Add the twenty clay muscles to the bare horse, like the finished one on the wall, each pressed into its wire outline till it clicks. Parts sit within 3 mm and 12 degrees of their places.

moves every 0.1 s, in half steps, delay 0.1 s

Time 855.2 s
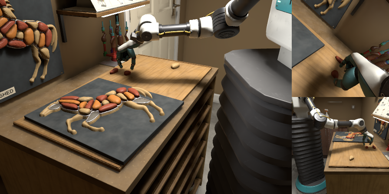C529 R473602520500600500409500540025t515519624i515575625m506543574r490540566l479539560e572546485

R499516497
R499524497
R499526497
R501522498
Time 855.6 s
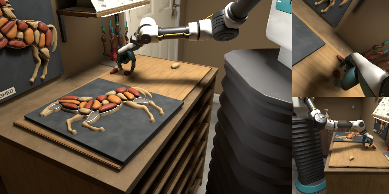C529 R473606520501600500409501540025t515519624i515575625m506543574r490540566l479539560e571548484

R501514496
hold
hold
hold
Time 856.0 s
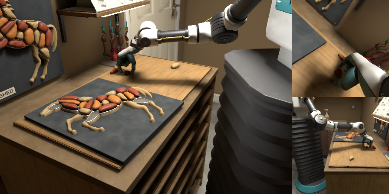C529 R473608520500600500409500540025t515519624i515575625m506543574r490540566l479539560e570550482

R501498498t500506500i500494500
Rt500502500i500499500
Rt500506499i501494499m500500499r500500498l500500499
Rt500504500i500495500m500500501r500500499l500499500
Ri500496500m500500501l500499500
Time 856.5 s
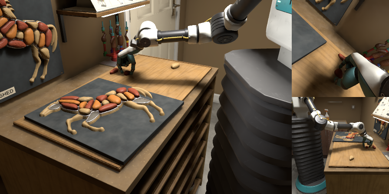C529 R473609520500600500409500540018t515524624i515571625m506543573r490540566l479539559e570550482

Ri500497501r500500501l500500501
Rt500503500i500496500l500501500
Rt500501500i500498500
Rt500504499i500495499m500500499r500500499
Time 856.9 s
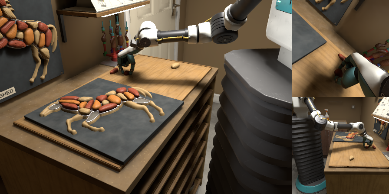C529 R473609520500600500409500540014t515526624i515567626m506543574r490540566l479539560e570550482

Rt500506498i501494498m500500497r500500497l501500497
R501494498t500504499i500496499
R501484498m500500497r500500497
R501472498t500504500m500500497r500500497l500500498
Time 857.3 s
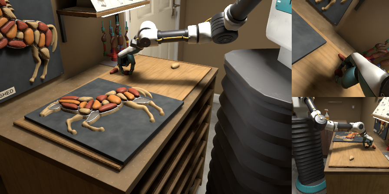C529 R473608520500600500409500540012t515527624i515566625m506543572r490540563l479539557e570550482

R501462498i500496499m500500497r500501498
R501458498r500501498l500501498
R501464496t500505499i501495499m500501498
R501472498
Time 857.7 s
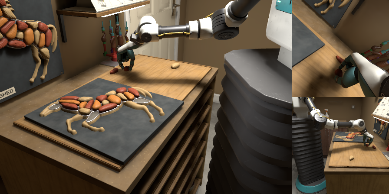C529 R473602520500600500409500540012t515527624i515566625m507543569r490541561l479540555e571547484

Rt500506499r500500499
Ri500494499m500500499
Rr500501499l500500499
hold
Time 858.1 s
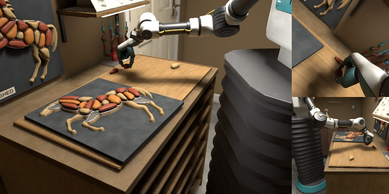C529 R473600520500600500409500540012t515528624i515566625m507544567r490541560l479540554e572545486

Rm500500499
R504496491501504503500t500507498i501494498r500500499
R510494480501514503500
R517492462500528500500i501493498m500500499l500501499
R526490444499544497500
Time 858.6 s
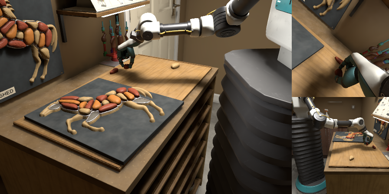C529 R473600519499600500410499543012t515528624i515566625m507544566r490542559l478540554e574545486

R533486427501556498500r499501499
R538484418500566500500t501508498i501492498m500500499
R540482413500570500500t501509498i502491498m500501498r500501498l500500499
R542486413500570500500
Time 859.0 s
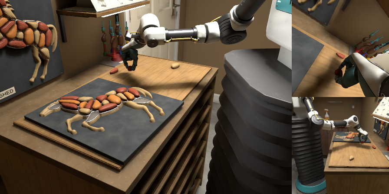C529 R479598507500600500429500571012t515528624i515566625m507544565r490543558l478541553e578552480

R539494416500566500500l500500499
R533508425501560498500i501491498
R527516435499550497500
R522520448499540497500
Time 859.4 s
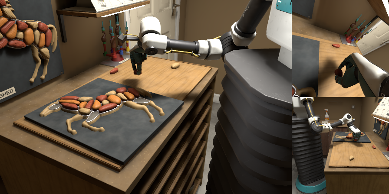C529 R487597492499600501465499594012t515528624i516565625m507545563r490543556l478541552e575566463

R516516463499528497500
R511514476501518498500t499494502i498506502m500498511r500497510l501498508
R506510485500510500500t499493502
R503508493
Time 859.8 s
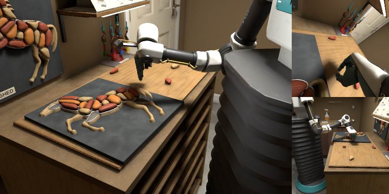C529 R490600484500600500486500599001t516535623i516559624m507544566r490542559l478540553e572571450

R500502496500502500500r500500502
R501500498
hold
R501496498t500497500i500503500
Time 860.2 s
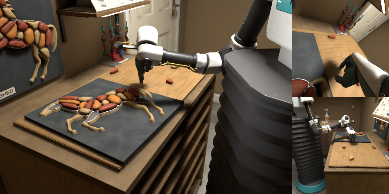C529 R490602483500600500488500599009t515530624i515564626m507543574r490540566l479539559e571572449

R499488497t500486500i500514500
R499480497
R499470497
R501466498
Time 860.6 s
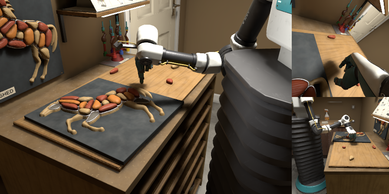C529 R490601483500600500488500599025t515519624i515575626m507543574r490540566l479539559e571572449

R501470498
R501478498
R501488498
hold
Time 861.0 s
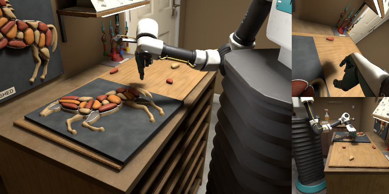C529 R490596483500600500488500599030t515516624i515578626m507543574r490540566l479539559e570571451

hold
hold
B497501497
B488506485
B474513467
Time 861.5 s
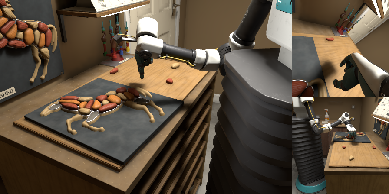C529 R491595484500600500488500599030t515516624i515578626m507543574r490540566l479539559e571571451

B463520453
B459522448
B463520454
B475513469
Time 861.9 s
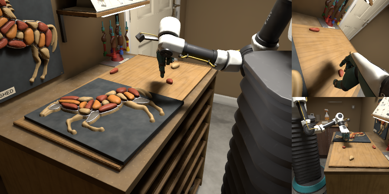C529 R517595486500600500500500600030t515516624i515578626m507543574r490540566l479539559e593571445

hold
hold
hold
hold
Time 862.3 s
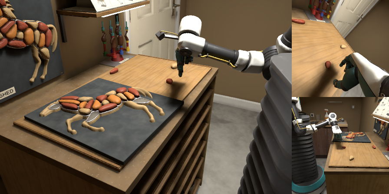C529 R530595486500600500505500600030t515516624i515578626m507543574r490540566l479539559e601571441

hold
hold
hold
hold
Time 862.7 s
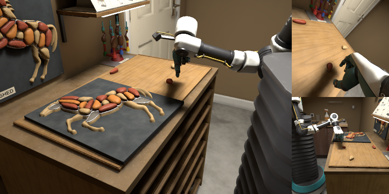C529 R529595487500600500505500600030t515516624i515578626m507543574r490540566l479539559e602571441

hold
hold
hold
R496498500500494500500
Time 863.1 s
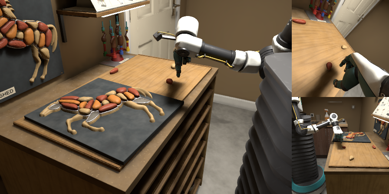C529 R529595487500600500505500600030t515516624i515578626m507543574r490540566l479539559e602571441

R492498503500486500500
R488500508500478500500
R485502511500474500500
R482506514500468500500
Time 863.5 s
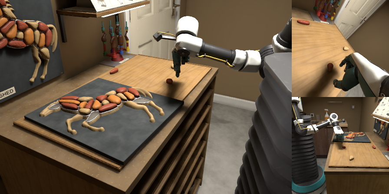C529 R528596488500600500498500600030t515516624i515578626m507543574r490540566l479539559e603570443

R479510515500464500500
R479510515500466500500
R482508514499470502500
R486504509501476503500
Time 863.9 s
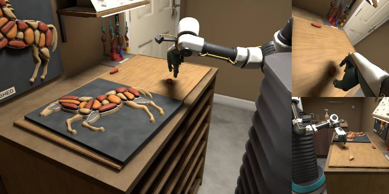C529 R524598491501600500476500597030t515516624i515578626m507543574r490540566l479539559e606568447

R490502505502484501500
R496500500500492500500
R498498499
hold
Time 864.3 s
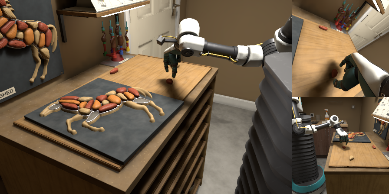C529 R522599493500600500465500594030t515516624i515578626m507543574r490540566l479539559e607567450

hold
R493496495500492500500t500505500i500495500
R488496491502482501500t501517497i501484497m500500498r500501498l500500498
R484494487502472501500t501508499i501493499m499500500r500500499l501500500
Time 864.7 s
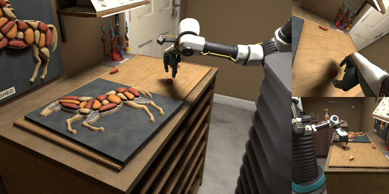C529 R521599493500600500463500593029t515516624i515577626m507543574r490540566l479539559e608567450

R480494486500464500500t500497500i500503500r500500501l500500501
R476494484500454500500r500500501
R472494483500446500500
R472494483500438500500t500498501
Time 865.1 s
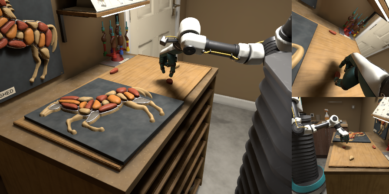C529 R518598490500600500443500582022t515521624i516573625m506543574r490540566l479539560e609565452

R473494485500432500500
R479496488500428500500
R485496490499428502500
R491496495499428502500
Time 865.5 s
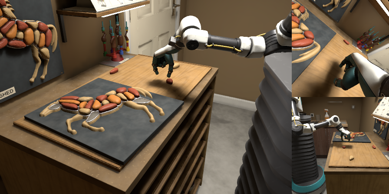C529 R513598488501600500414500551025t515519625i515574625m506543574r490540566l479539560e612561460

R497498497500428500500
R502498501500430500500
R506498502498430499500
R510498506498428499500
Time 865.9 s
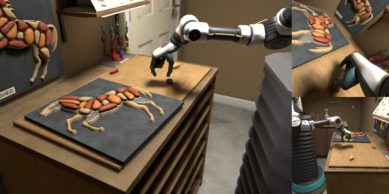C529 R512598487500600501400500506025t515519625i515574625m506543574r490540566l479539560e614551470

R515500510500428500500
R521500512499430502500
R525502514499434502500
R525502512500444500500
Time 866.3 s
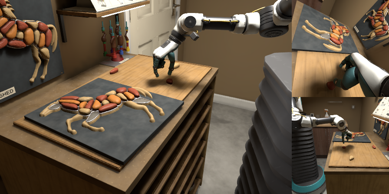C529 R515599490500600500408500461025t515519625i515574625m506543574r490540566l479539560e612543477

R524502511500452500500
R520502510500462500500
R516502508500468500500
R515502506500474500500
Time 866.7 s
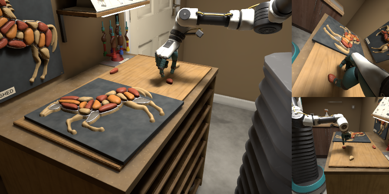C529 R519600492500600500426500433025t515519625i515575625m506543574r490540566l479539560e608541479

R515504506501478498500
R511506504500484500500
R508510501500490500500
R504506500
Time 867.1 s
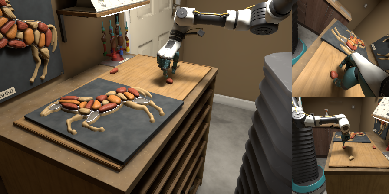C529 R522601494500600500436500423025t515519625i515575625m506543574r490540566l479539560e605542478

hold
R501496498501500498500
R501496498
hold
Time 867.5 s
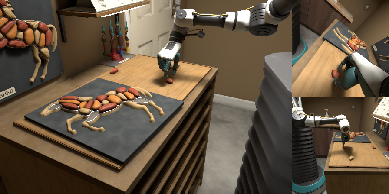C529 R522602494500600500438500422025t515519625i515575625m506543574r490540566l479539560e604542478

hold
hold
hold
R503498499
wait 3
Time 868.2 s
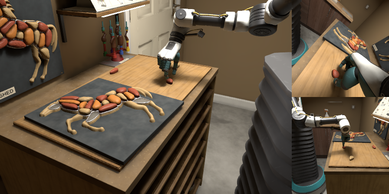C529 R522602494500600500438500422025t515519625i515575625m506543574r490540566l479539560e604542478

R501504498500496500500
R501510498500494500500
R500520496
R499526497
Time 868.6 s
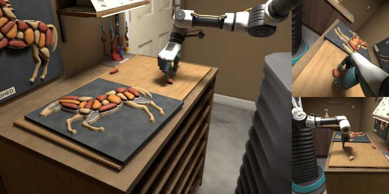C529 R522604494500600500440500420025t515519625i515575625m506543574r490540566l479539560e603543477

R499524497
R501516498
R501506496
hold
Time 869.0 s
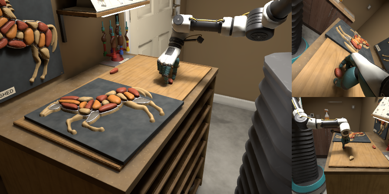C529 R522608494500600500440500420025t515519625i515575625m506543574r490540566l479539560e601546475

hold
hold
Rt500506500i500489500
hold
Rt500506500i500495500
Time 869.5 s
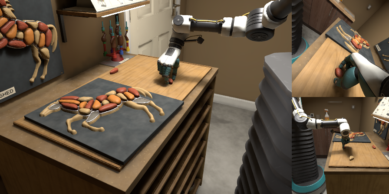C529 R522609494500600500440500420020t515522625i515569625m506543574r490540566l479539560e601546475

Rt500505500i500497500
Rt500505500
Rt500502499
Rt500505498i500494498m500500499r500500499l500500498
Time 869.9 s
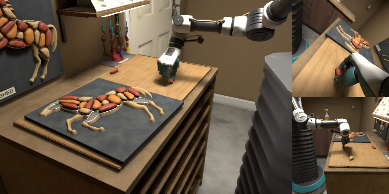C529 R522609494500600500440500420013t515527625i515566626m506543574r490540566l479539560e601546475

Rt501508497i501490497m501500497r500500497l501500497
R501490498
R501480498t501509498m500500497r500500497l501501497
R501464498m500500497r500500497
